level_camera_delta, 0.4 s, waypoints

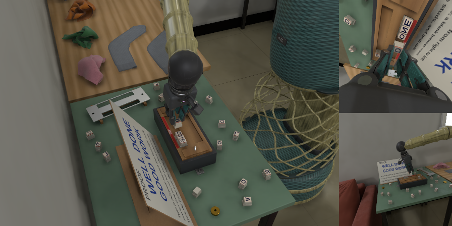R 3 690 696, -11 96 27, -92 1 -39, 19. Camera 822, -2 70 71, 100 2 0

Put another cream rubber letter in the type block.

R497512502500504502481
